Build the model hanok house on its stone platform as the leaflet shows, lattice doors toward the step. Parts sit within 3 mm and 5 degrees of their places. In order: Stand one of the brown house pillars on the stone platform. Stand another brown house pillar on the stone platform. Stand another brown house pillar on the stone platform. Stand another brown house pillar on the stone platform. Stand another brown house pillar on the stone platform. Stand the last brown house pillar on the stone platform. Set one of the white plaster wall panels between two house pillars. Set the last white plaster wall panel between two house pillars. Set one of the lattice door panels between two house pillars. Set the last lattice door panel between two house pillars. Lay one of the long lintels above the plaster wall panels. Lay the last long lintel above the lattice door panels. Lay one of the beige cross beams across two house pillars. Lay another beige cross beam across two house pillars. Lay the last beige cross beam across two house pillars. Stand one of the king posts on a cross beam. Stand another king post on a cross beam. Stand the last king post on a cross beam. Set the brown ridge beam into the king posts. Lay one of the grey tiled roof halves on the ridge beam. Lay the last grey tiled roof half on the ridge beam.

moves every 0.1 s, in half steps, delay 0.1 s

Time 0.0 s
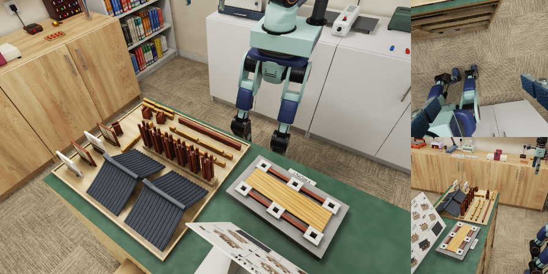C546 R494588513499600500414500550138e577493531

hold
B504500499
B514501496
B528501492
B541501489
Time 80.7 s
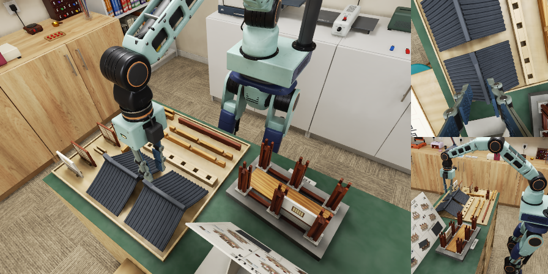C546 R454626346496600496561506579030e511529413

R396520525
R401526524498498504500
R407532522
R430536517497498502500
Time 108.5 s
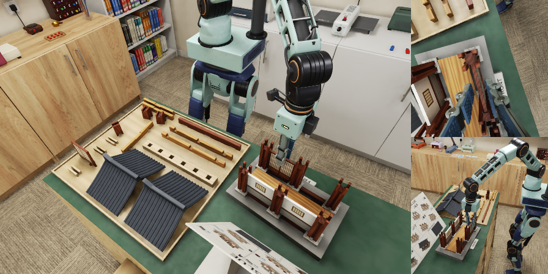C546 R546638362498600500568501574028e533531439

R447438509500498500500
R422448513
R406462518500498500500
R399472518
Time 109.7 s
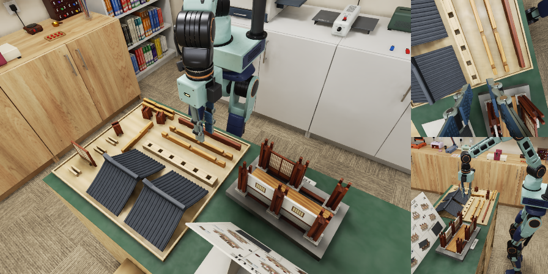C546 R488621373499600500564501576030e508513450

R396502517498498501500
R397506519
R395508520501498502500
R394508519
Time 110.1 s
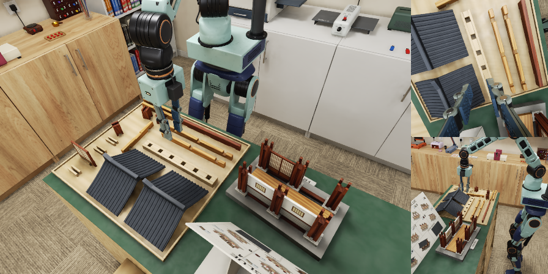C546 R465622377499600500563501577030e498513450

R396508517500498500500
R395510520
R395512520498498501500
R397514519
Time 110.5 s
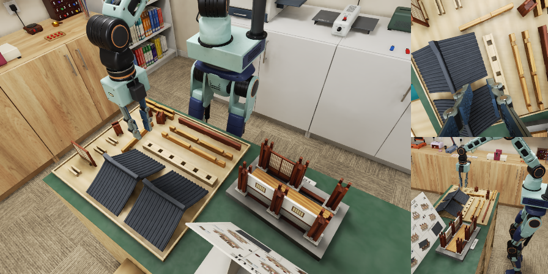C546 R442623381499600500562501578030e487517448

R396514518500498500500
R394516519500498500500
R395520520498498501500
R398522521498498501500
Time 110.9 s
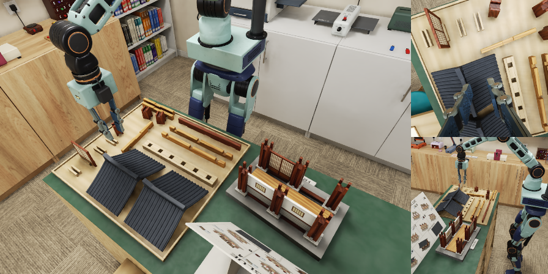C546 R419627385499600500561500579030e475523446

R397524519498498501500
R399526518498498501500
R403530517498498501500
R412534516498498501500
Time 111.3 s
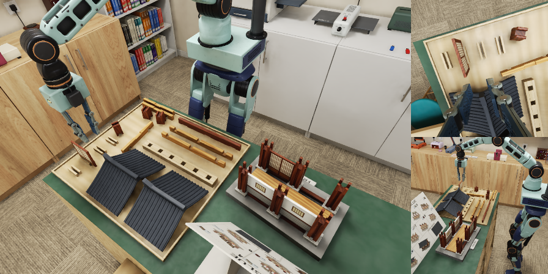C546 R397632389499600500559501580030e461533445

R434538512
R459534508498498501500
R481520504
hold
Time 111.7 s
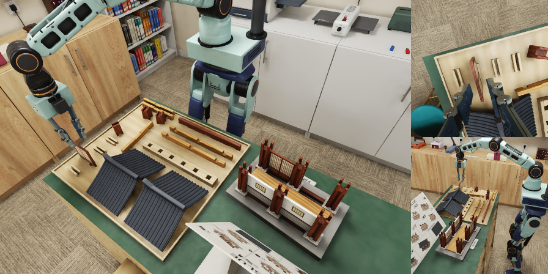C546 R384640392500600500558501581030e451545445

hold
R502500499
hold
hold
R498516497503500500500
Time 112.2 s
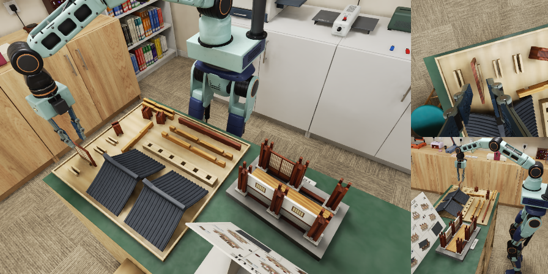C546 R384640392499600499558501581030e450545445

R496532495
R496546495
R499546498
R500538500
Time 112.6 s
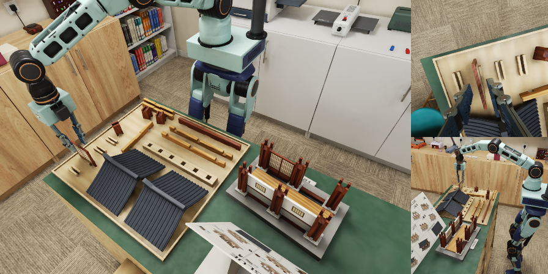C546 R383646391499600501558500581030e449550443

R501530502
R500516500
hold
hold
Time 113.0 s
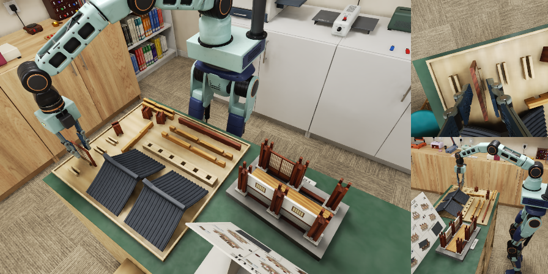C546 R383652391499600501558500581030e448553443

R500498500500500500470
hold
R500500500
hold
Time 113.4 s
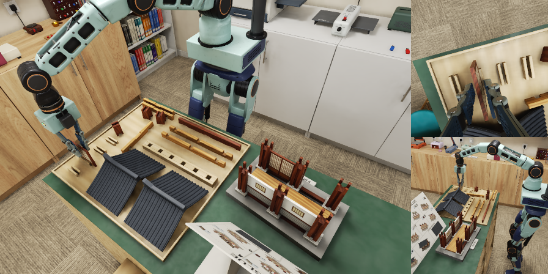C546 R383652391499600500558500581015e448553443

hold
hold
hold
hold
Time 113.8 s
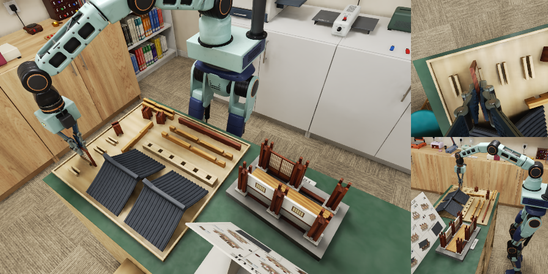C546 R383652391499600500558500581005e448553443

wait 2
R503474500
R510448500
R534434502500502500500
R560436503
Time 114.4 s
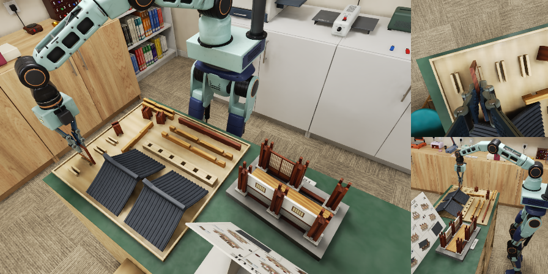C546 R384647391499600500558501581005e450549443

R581440502
R594446502503502500500
R600454500
R604458500502502499500
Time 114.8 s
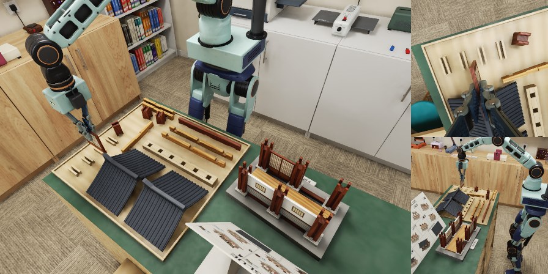C546 R400634392498600500559501580005e462531446

R606462499
R605464497502502499500
R605468494
R606470491502502499500
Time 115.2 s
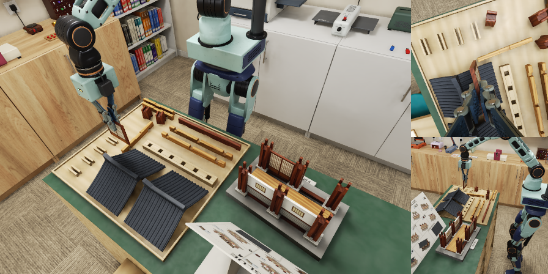C546 R423626391498600500561502579005e478518450

R606472491
R606474489500502497500
R606474489500504497500
R606474486
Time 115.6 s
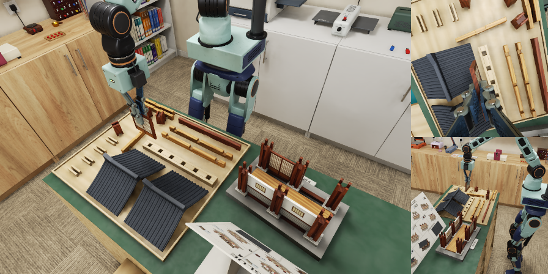C546 R446619389498600499562502579005e490510455

R605476484502502499500
R607480483
R607480480502502499500
R606480479500502500500
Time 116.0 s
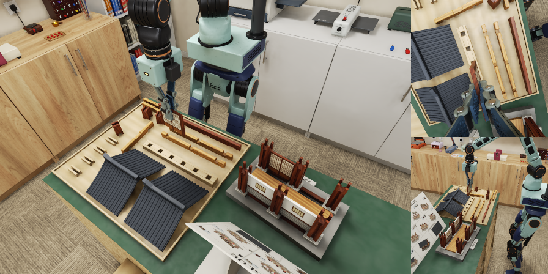C546 R469614386499600500563501577005e500506460

R607482476500502500500
R605484474
R606486471500502500500
R603490471500504500500
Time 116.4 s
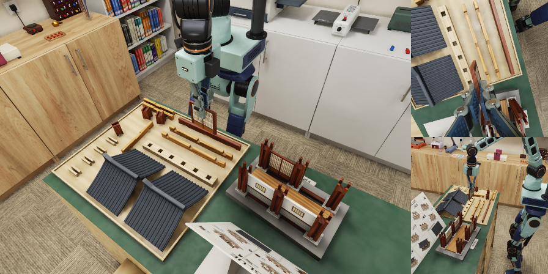C546 R493610381498600500565501576005e508505460

R603492468
R604496465499502498500
R600502463499502498500
R591508465499504498500
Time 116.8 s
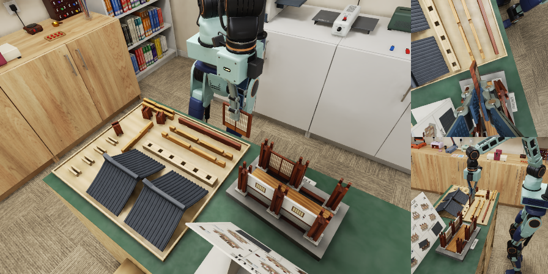C546 R516608374498600500566501575005e516509457

R567518470
R545526479
R522520489
hold
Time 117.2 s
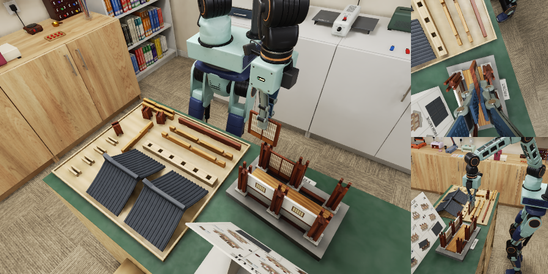C546 R531612368498600500568501574005e523514451

hold
hold
hold
B500503500
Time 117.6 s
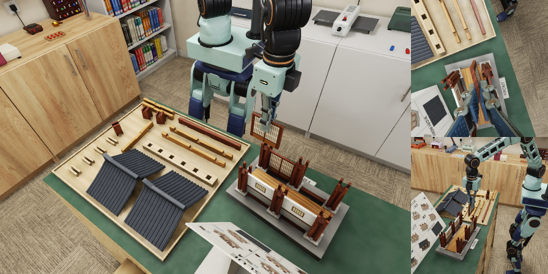C546 R532613368499600499568501574005e523515451

B500509500
B500515500
B500521500
B500526500
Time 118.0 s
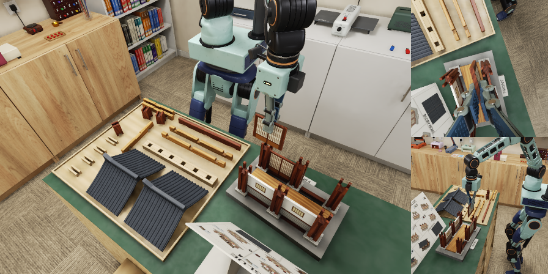C546 R535613366499600499568501574005e525515449

B500530500
B500532500
B500534501
B500535501
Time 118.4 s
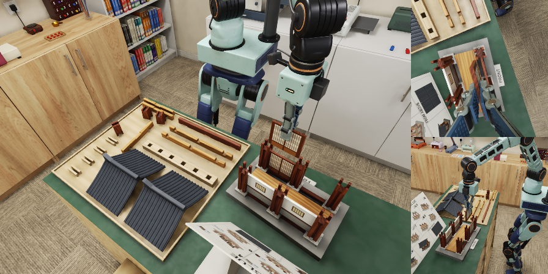C546 R545613358499600499568501574005e536515441

B500535500
B500533500
B500531500
B500527500
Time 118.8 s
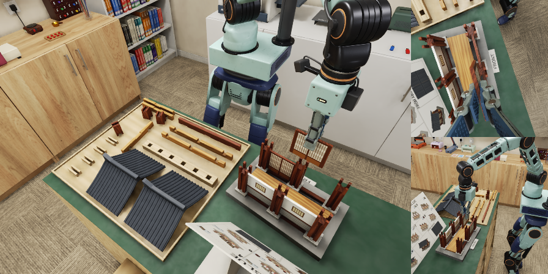C546 R557613350499600499567501574005e548515432

B500523500
B500518500
B500512500
B500506500
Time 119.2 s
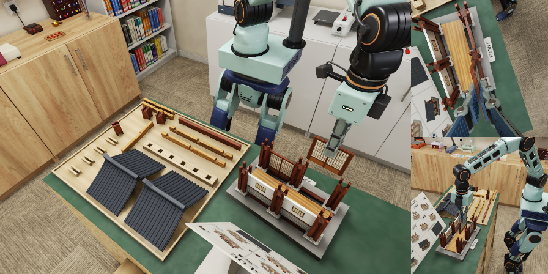C546 R566613343499600499567501574005e557515426

hold
hold
hold
hold
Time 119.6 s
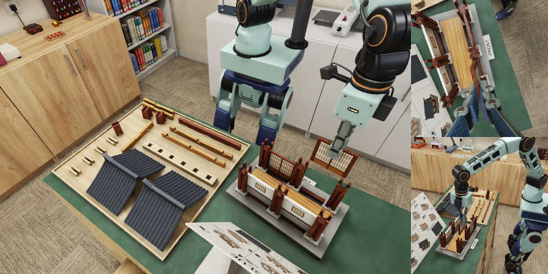C546 R567613343499600499567501574005e558515425

R500502500
R500508503
R499514506
R499510506
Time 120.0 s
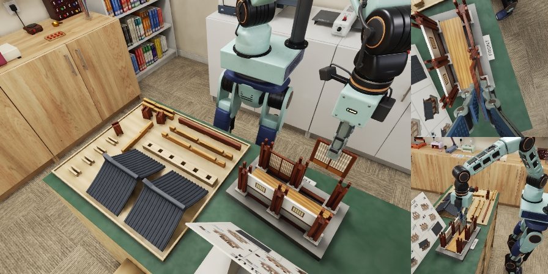C546 R567614343499600499567501574005e558515425

R500504503
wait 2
R500502500
R498506501499500498500
R497508502
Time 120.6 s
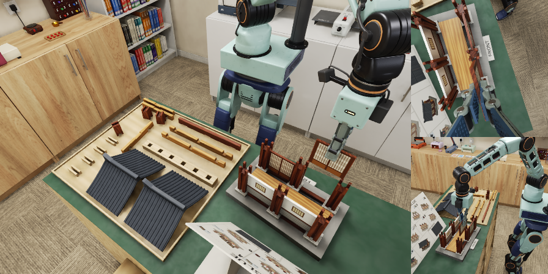C546 R567615343499600499567501574005e558515426

R497508502
R498510501
R500512500
R500510500
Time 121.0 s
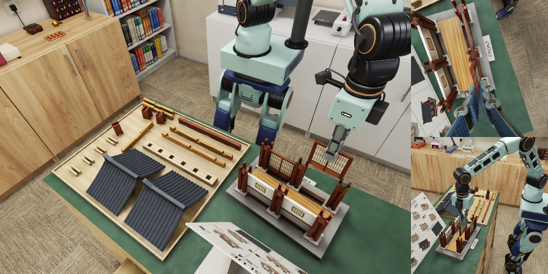C546 R566617344500600499567501574005e557515425

R500508500
R500510500
R500510500
R500510500
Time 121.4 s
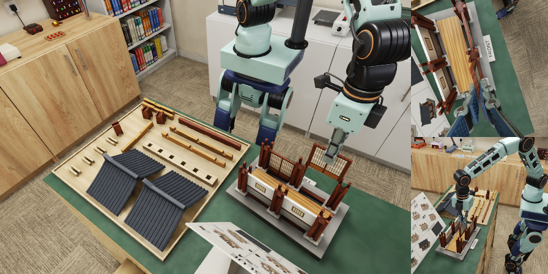C546 R566619344499600499567501574005e558515425

R500508500
R500510500
R500510500
R500510500
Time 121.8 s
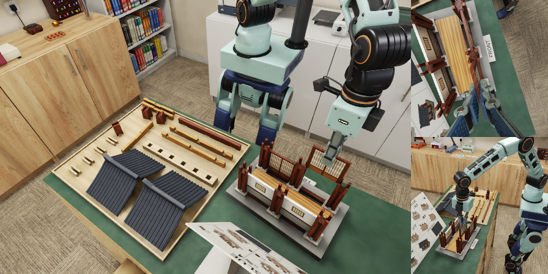C546 R566621344499600499567501574005e558516424

R500510500
R501510502
R501510502
R500510500
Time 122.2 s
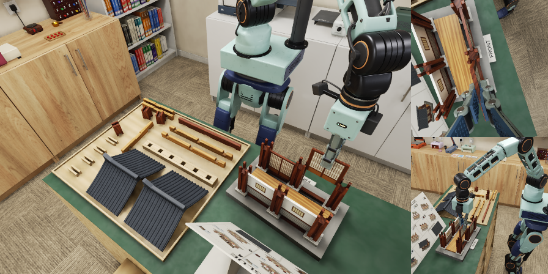C546 R566624344499600499567501574005e558516423

R500510500
R500510500
R500508500
R500506500
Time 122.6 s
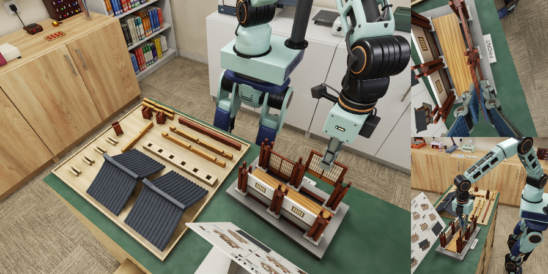C546 R566626344499600499567501574005e558517423

hold
hold
hold
R500508500
R500522500
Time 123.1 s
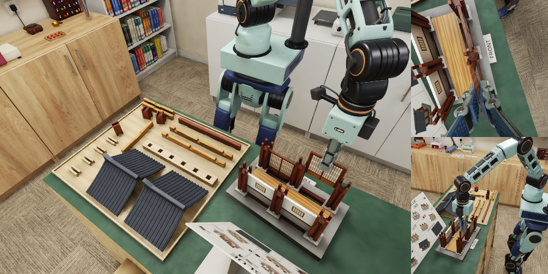C546 R566627344499600499567501574005e558517422

R500536500
R500542500
R500546500500502500500
R501546502
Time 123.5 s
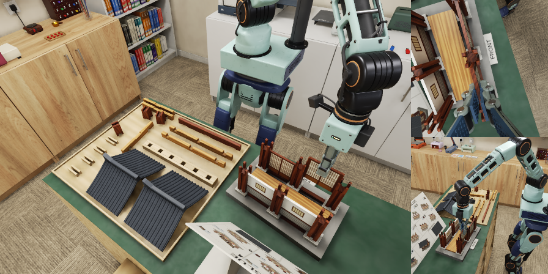C546 R567633344499600499567501574005e559520420

R501542502
R500536500
R500528500
R500520500
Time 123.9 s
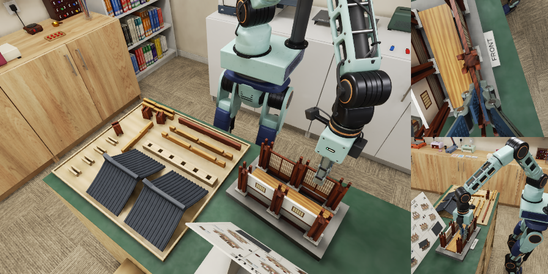C546 R567643344499600499568502573005e560524417

R501510502
hold
hold
R500502500502500499518
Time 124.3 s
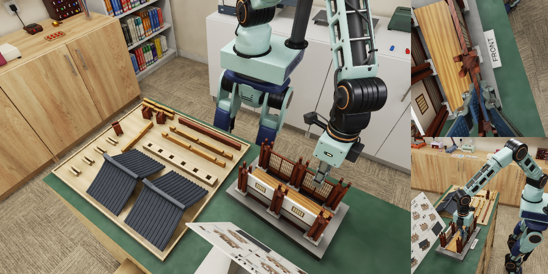C546 R567645344499600499568502573005e560525416

hold
hold
R500498500
hold
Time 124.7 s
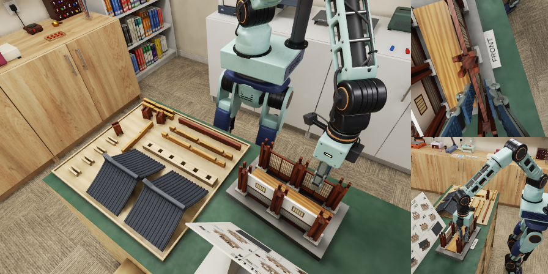C546 R567646344500600499568501574024e560525415

hold
hold
hold
R500474500
R497448500500500500504
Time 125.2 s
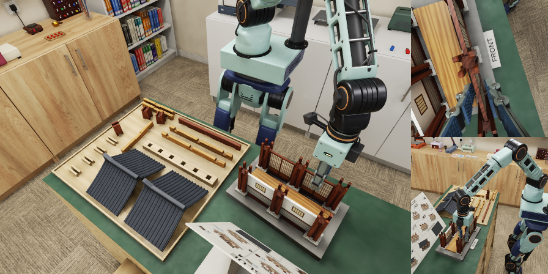C546 R567645344500600499568501573024e560525416

R492432503
R484434512500498500500
R465442526
R442454543501498502500
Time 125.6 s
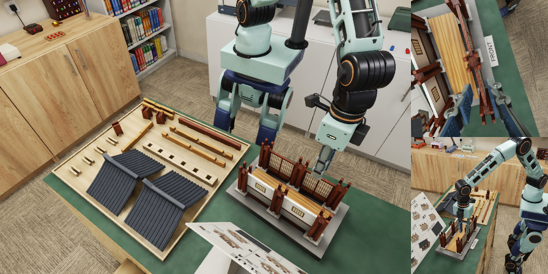C546 R564631345500600499567501574028e558519421

R428470554501496502500
R422484560502496499500
R416494562502496499500
R416500562501496502500
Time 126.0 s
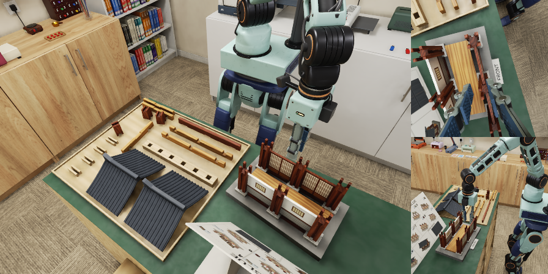C546 R548625357500600499565501576028e551509431

R418506561501496502500
R418510561
R418516561503496500500
R419520562
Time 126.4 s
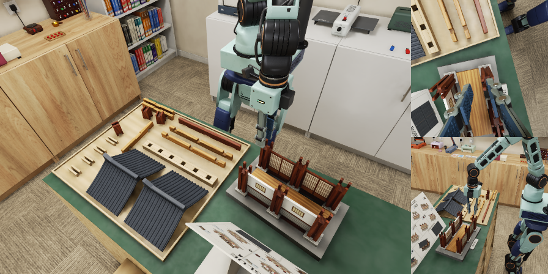C546 R530627371500600499563501577028e544504439

R421524561501498502500
R421526558500496500500
R420532559
R423536557501498502500
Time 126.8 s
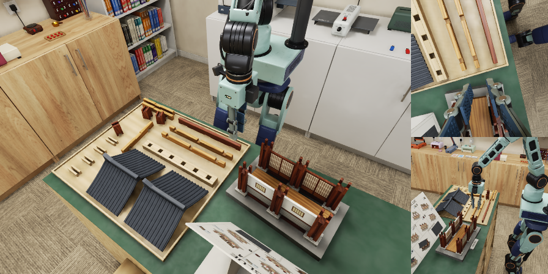C546 R512633384500600499561500579028e537502442

R427542556501496502500
R429550555
R436556548500498500500
R448562541500498500500
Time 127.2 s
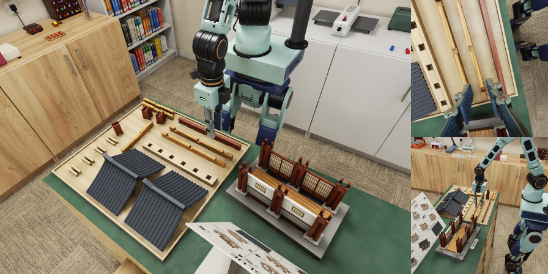C546 R496643396500600500560500580028e529503441

R467558527501498502500
R484548515
R494526505
hold
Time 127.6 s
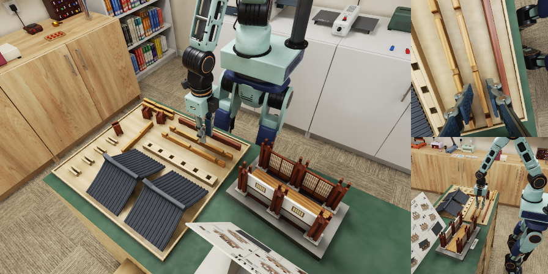C546 R489654401500600501558500581028e520509434

hold
hold
R500512497498500501500
R499524496
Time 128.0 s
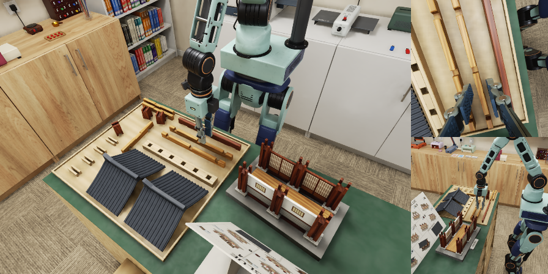C546 R489655401499600500558500581028e520509434

R498532497
R499532498
R500528500
R500522500
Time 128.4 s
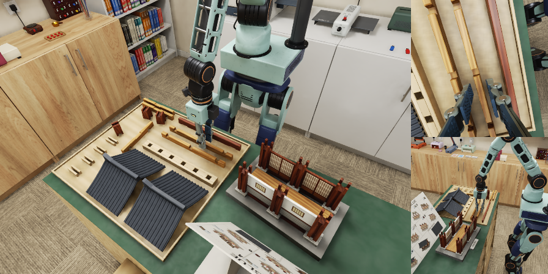C546 R489662400499600500558501581028e517513429

hold
hold
R501500502
R501500502500500500472
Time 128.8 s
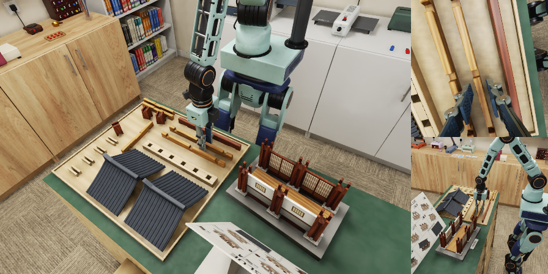C546 R489664400499600500558501581028e516514428

hold
R500500500
hold
hold
